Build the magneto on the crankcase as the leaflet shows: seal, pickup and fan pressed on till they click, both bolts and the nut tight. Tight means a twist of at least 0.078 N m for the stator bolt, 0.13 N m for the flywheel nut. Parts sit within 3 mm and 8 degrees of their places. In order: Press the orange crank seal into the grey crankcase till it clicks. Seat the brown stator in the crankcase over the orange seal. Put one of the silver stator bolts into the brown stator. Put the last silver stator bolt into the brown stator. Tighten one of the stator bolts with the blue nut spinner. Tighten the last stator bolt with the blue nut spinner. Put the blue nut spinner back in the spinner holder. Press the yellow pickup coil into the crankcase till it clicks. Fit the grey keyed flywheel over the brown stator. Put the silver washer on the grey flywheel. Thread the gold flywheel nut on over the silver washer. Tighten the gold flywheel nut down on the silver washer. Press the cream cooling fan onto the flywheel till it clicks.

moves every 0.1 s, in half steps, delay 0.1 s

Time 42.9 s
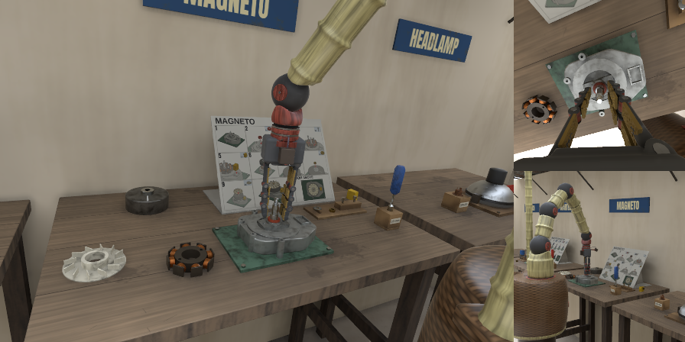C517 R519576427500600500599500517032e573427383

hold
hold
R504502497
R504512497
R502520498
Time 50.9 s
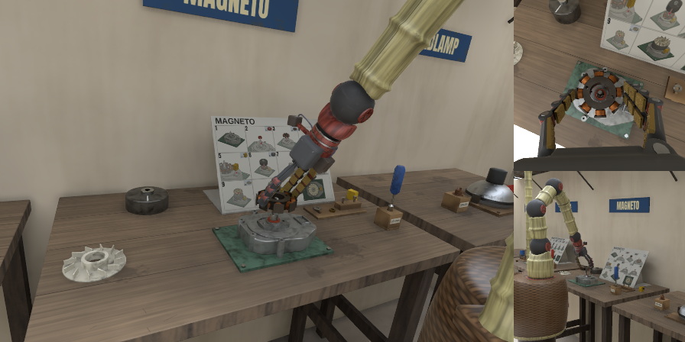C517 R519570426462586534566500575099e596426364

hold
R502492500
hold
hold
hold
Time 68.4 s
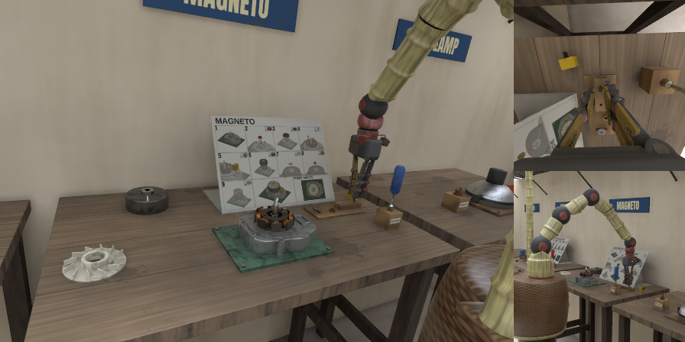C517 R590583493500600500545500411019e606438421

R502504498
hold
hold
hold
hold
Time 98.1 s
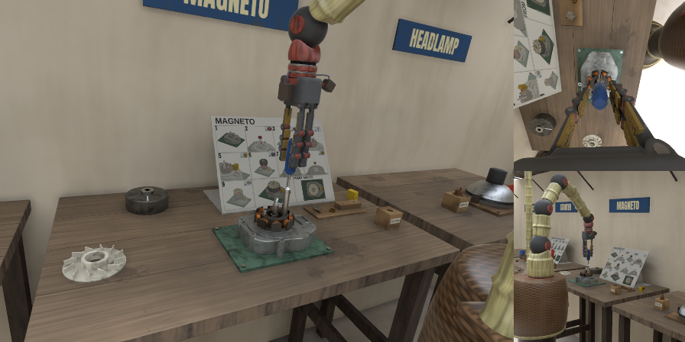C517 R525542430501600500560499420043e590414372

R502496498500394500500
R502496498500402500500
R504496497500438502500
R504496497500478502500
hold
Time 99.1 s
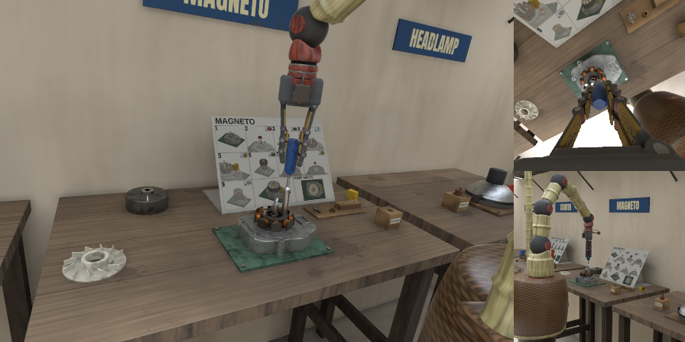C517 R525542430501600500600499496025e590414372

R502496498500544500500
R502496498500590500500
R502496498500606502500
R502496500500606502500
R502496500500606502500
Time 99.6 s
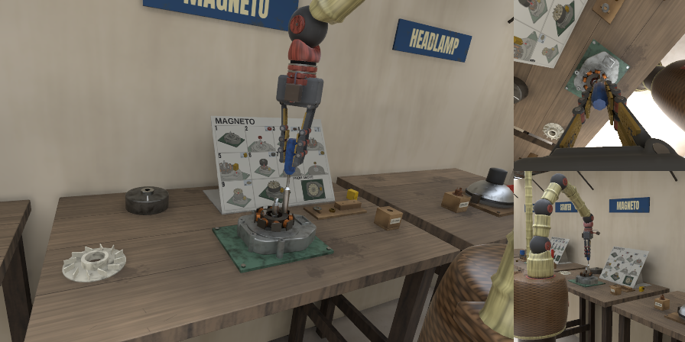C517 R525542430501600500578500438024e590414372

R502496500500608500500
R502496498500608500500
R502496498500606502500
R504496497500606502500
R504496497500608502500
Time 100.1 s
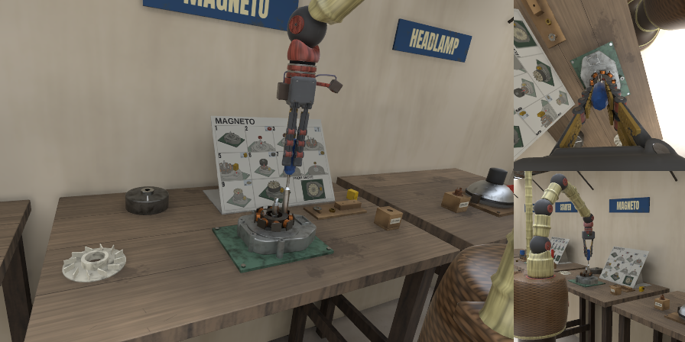C517 R525542430501600500500500400024e590415372

R502496498498608502500
R502496498498606502500
R502496498498606502500
R502498498500608502500
R502498498500608502500
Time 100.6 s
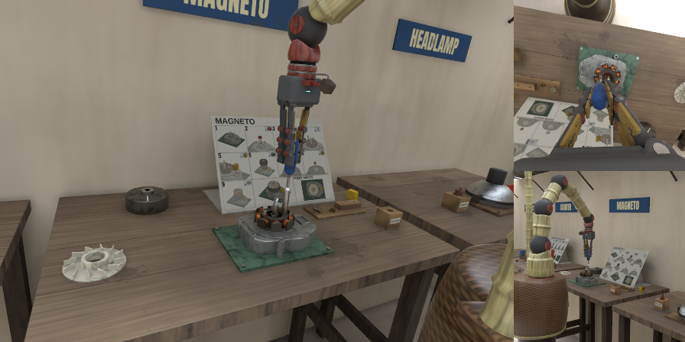C517 R525542430502600499410501456024e590415372

R502498498501608504500
R502498498501608504500
R502498498501606504500
R502498498501606504500
R502498498501608504500
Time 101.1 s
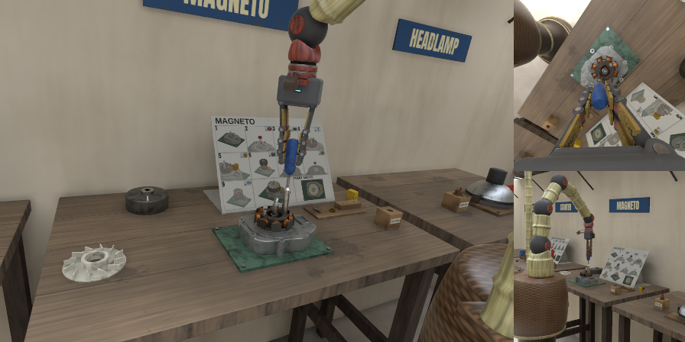C517 R525543430501600499410501543024e590415372

R502498498501608504500
R502498498500606502500
R500498498500606502500
R502498498502608502500
R502498498502608502500
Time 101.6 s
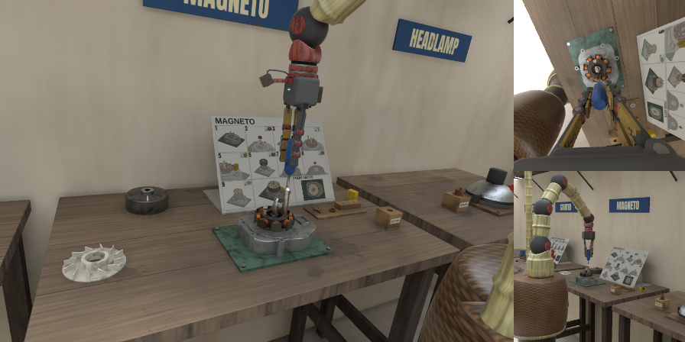C517 R525543430501600499498501600024e590415372

R502498498502600502500
R502498498502562502500
R502498498500522502500
hold
hold
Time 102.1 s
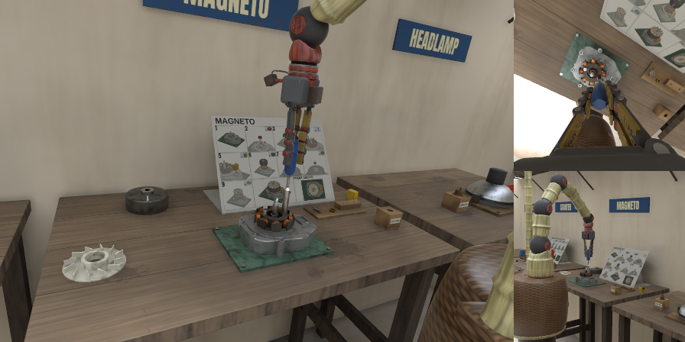C517 R525543430501600500554500584024e590415372

R502498498502498502518
hold
R502498500500500502500
hold
hold
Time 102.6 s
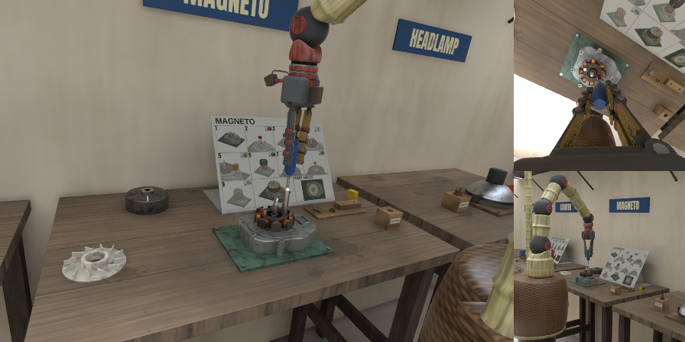C517 R525543430500600500554500584026e590415372

hold
hold
hold
R502496498500492500500
R502496498500454500500
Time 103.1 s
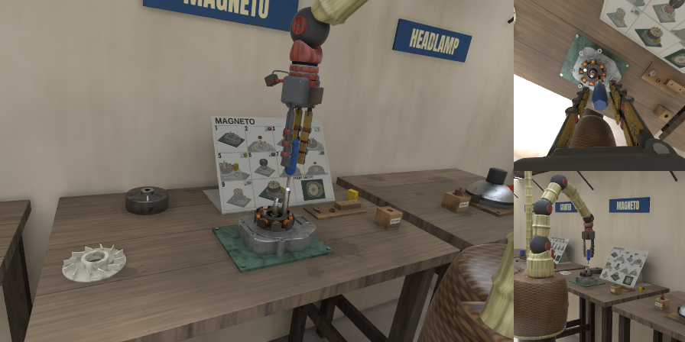C517 R525543430500600500553500585043e591415372

R502496498500416500500
R504496499500398500500
R504496499500394500500
R502496498500392500500
R502496498500392500500
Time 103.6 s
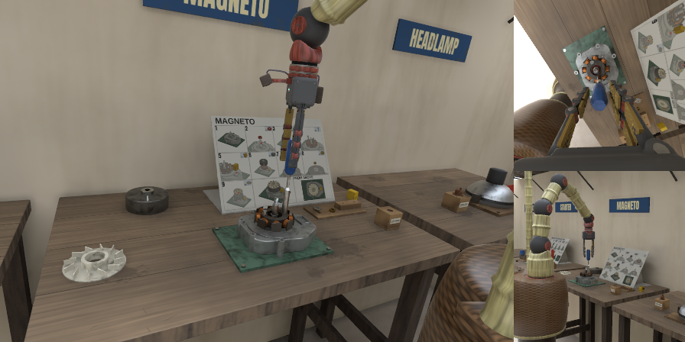C517 R525543430500600499474501597043e590415372

R502496498500392500500
R502496500500394502500
R502496500500394502500
R504496499500394500500
R504496497502392500500
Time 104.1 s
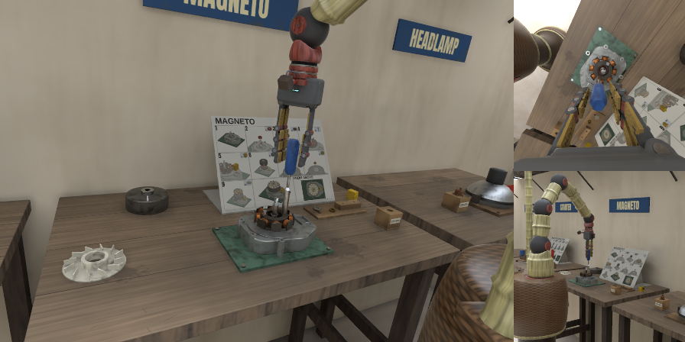C517 R525543430500600499408500539043e591415372

R502498498502392500500
R502496498500394500500
R502496498500394500500
R502496500500394500500
R502496498500392500500
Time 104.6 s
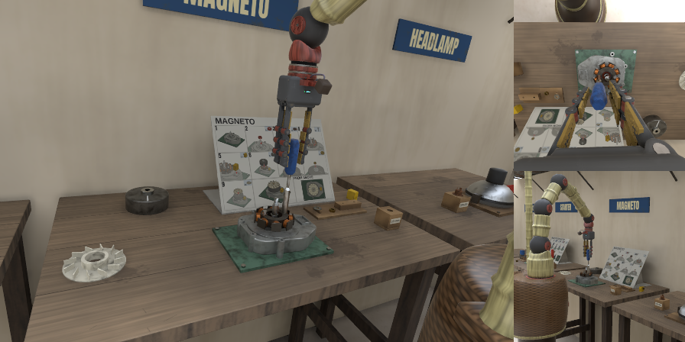C517 R525543430500600499424500435043e590415372

R502496498500392500500
R502496498502394500500
R502496498502394500500
R502496498500392500500
R504498497500392500500
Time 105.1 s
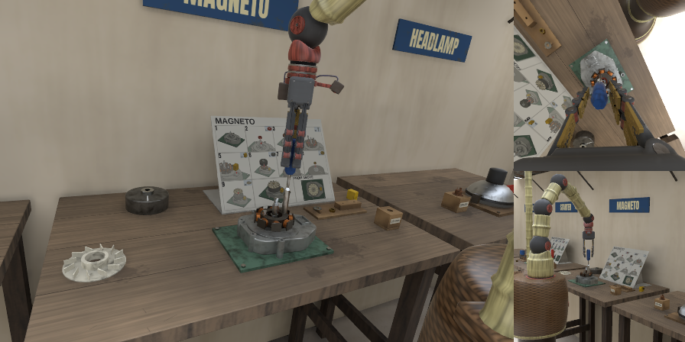C517 R524543430501600500514500401043e590415372

R504498497500394500500
R502496498500394500500
R502496498500394500470
R504496497500394500500
R504496497500400500500
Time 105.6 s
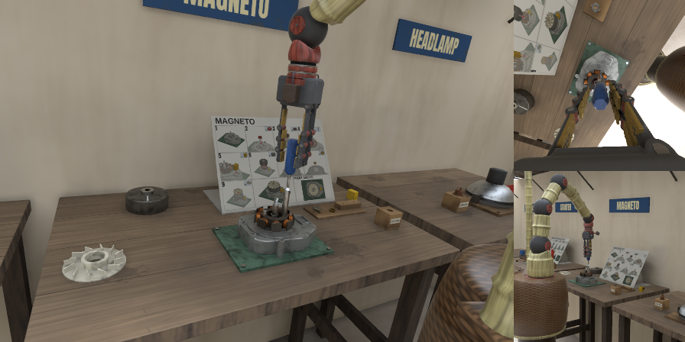C517 R525543430501600500591499459043e590415372

R502496498500438500500
R502496498500478500500
Re489496508
hold
hold
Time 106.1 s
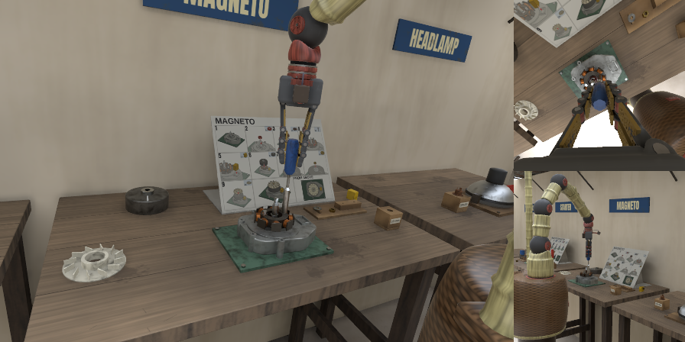C517 R525543430501600500600499496025e590414372

hold
R502496498500544502500
R502496498502590502500
R502496498500606500500
R502496500500606500500
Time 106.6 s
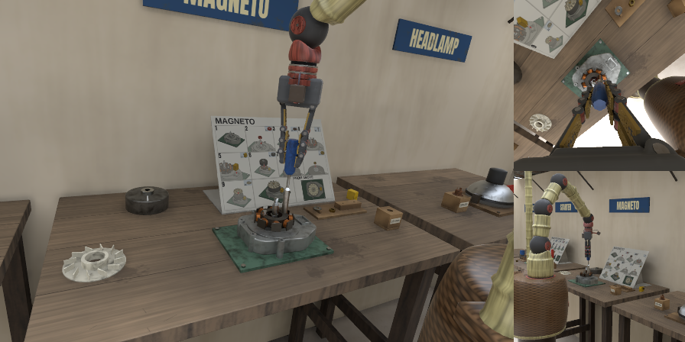C517 R525543430501600500589500455025e590415372

R502496500500606500500
R504498497500608502500
R504498497500608502500
R502498498500606502500
R502498498498606500500
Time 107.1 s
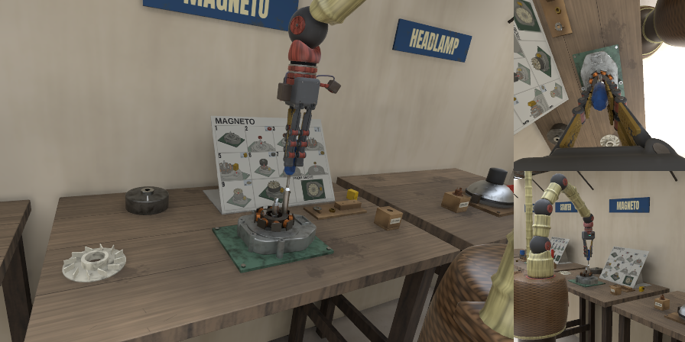C517 R525543430501600500509500400025e590415372

R502498498498608500500
R502498498500608502500
R502498498500606502500
R502498498498606502500
R502498498498608502500
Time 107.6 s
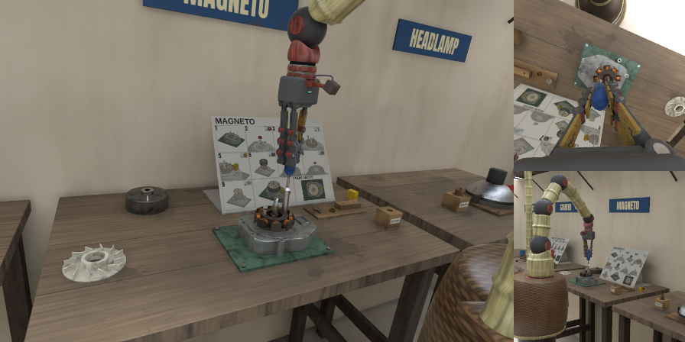C517 R525543430502600500421501439025e590415372

R502498498501608504500
R501498496501608504500
R502498498501606504500
R502498498501606504500
R502498498501608504500
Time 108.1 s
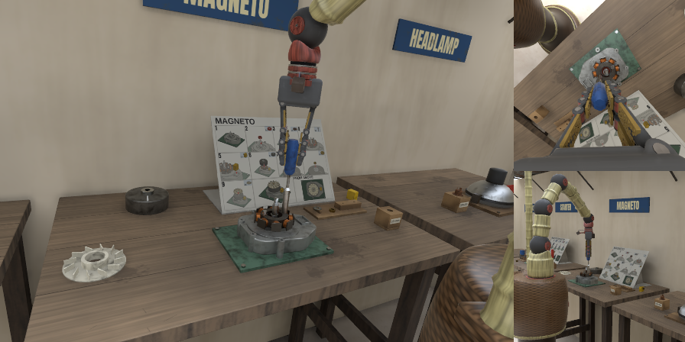C517 R525543430501600499406501534025e590415372

R502498498501608504500
R502498498501608504500
R500498498500608502500
R500498498500606502500
R500498498502606502500
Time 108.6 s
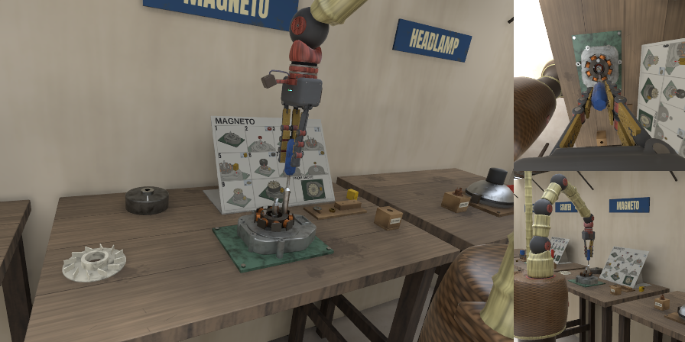C517 R525543430501600499479501598025e590415372

R502498498502608502500
R502498498502600502500
R502498500500562502500
R502498500500522502500
hold
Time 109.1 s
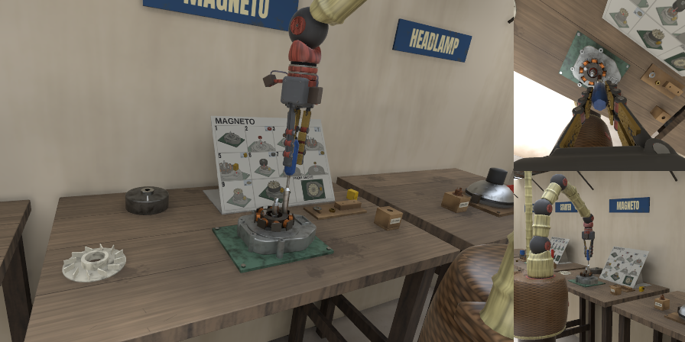C517 R525543430501600499553500585025e590415372

R502498498502500502500
hold
hold
R502498500500498502518
hold
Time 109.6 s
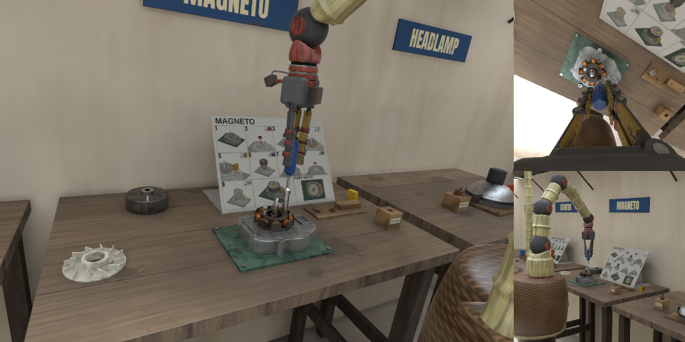C517 R525543430501600500554500584025e590415372

hold
hold
hold
hold
hold
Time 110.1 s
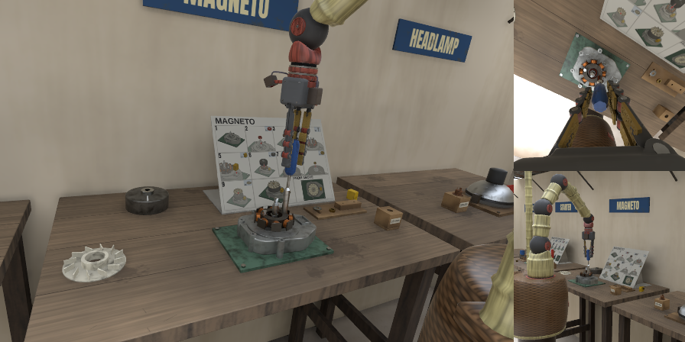C517 R525543430500600500554500584041e590415372

hold
R502496498500492500500
R502496498500456500500
R502496498500416500500
R504496499500396500500
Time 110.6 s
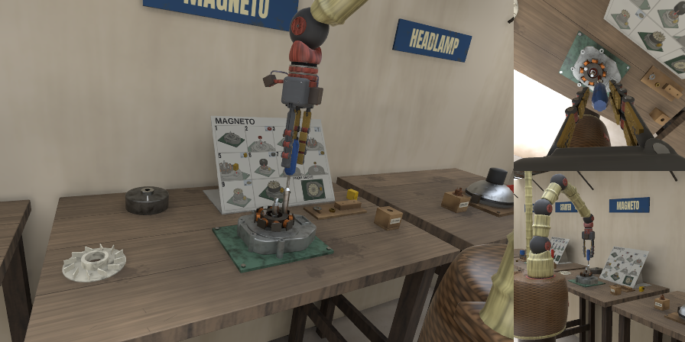C517 R525543430500600500533500594043e590415372

R504496499500394500500
R504496497500394502500
R502496498500392502500
R502496500502392500500
R502498500502394500500
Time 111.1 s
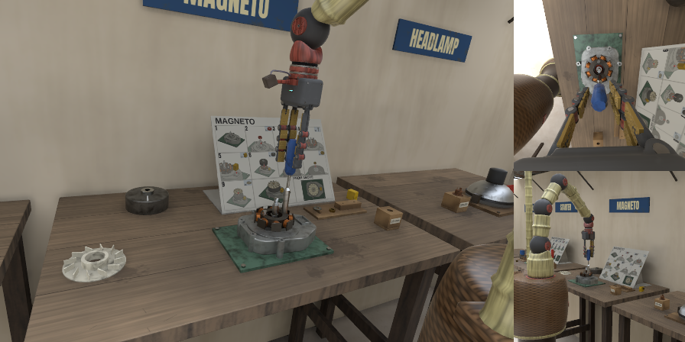C517 R525543430499600499446500584043e591415372

R502498498500394500500
R504496497500394500500
R504496497500392500500
R502496498500392500500
R502496500500394500500
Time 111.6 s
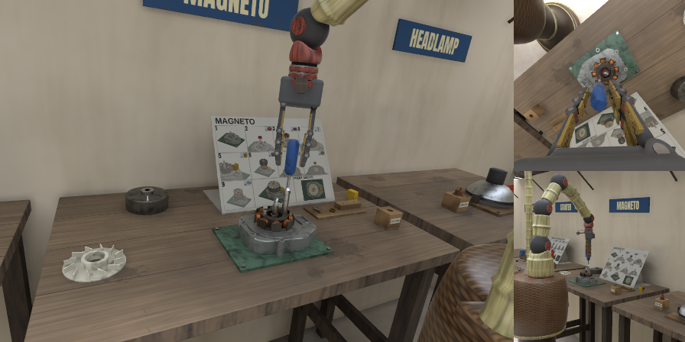C517 R525543430500600499401500490043e590415372

R502496500502394500500
R502496498502394500500
R502496498500392500500
R502496498500392500500
R502496498500394500500
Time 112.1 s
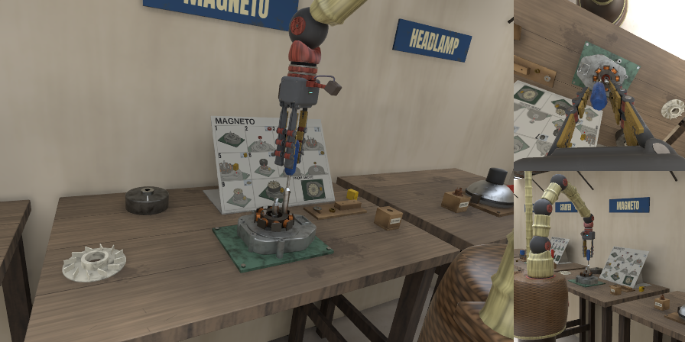C517 R525543430500600499456500410043e590415372

R502496498500394500500
R502496498502394500500
R502498498502392500500
R504496497500392500500
R504496497500394500500
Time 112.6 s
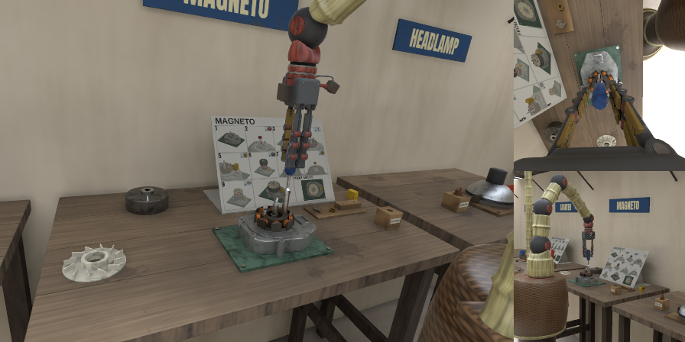C517 R524543430501600500552500415043e590415372

R502496498500394500470
R504498497500394500500
R504498497500400500500
R504496497500438500500
R502496498500478500500
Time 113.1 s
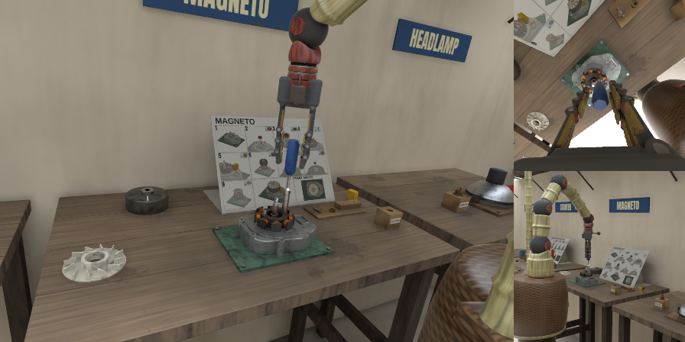C517 R525543430501600500600499492039e590415372

R502496498
Re487496508
hold
hold
R502496498500544502500
